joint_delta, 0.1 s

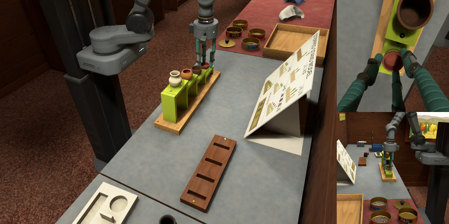R joints -33 9 16 131 -9 38 -136, 441 196 96, 0 1 -100, -50 -87 -1, 44. Torso joints 725. Base. Camera 827 -753 684, -41 64 -65, 87 49 -7

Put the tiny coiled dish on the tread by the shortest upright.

R499501514505506478506497 B500500500
